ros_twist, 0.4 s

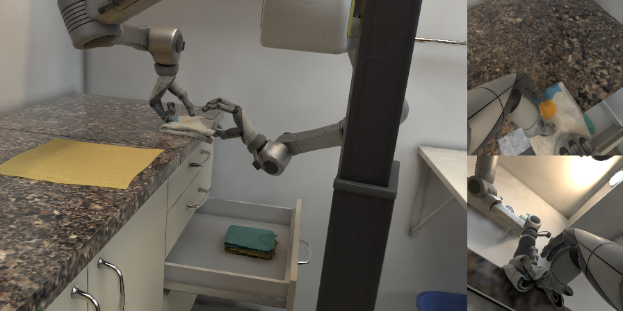R 359 -224 454, 98 20 -3, 3 1 100, 40, tips 14 23 134, 25 78 135, 7 79 135, -11 79 131. L 432 -206 451, -51 -37 -77, -82 -4 56, 33, tips 13 -17 134, 16 -85 135, 7 -47 80, -11 -44 71. Base. Camera -152 1000 742, 31 -91 -28, -93 -35 8

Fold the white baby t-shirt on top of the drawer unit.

right_twist: {linear: {x: 0.021, y: 0.005, z: 0.007}, angular: {x: -0.03, y: 0.12, z: 0.00}}
right_gripper: {position: 0.040}
right_thumb: {thumb_x: 0.000, thumb_y: 0.000, thumb_z: 0.000}
right_index: {index_x: 0.000, index_y: 0.000, index_z: 0.000}
right_middle: {middle_x: 0.000, middle_y: 0.000, middle_z: 0.000}
right_ring: {ring_x: 0.000, ring_y: 0.000, ring_z: 0.000}
left_twist: {linear: {x: 0.000, y: 0.000, z: 0.000}, angular: {x: 0.00, y: 0.00, z: 0.00}}
left_gripper: {position: 0.033}
left_thumb: {thumb_x: 0.000, thumb_y: 0.000, thumb_z: 0.000}
left_index: {index_x: -0.003, index_y: 0.001, index_z: 0.000}
left_middle: {middle_x: 0.000, middle_y: 0.000, middle_z: 0.000}
left_ring: {ring_x: 0.000, ring_y: 0.000, ring_z: 0.000}
cmd_vel: {linear: {x: 0.000, y: 0.000}, angular: {z: 0.000}}
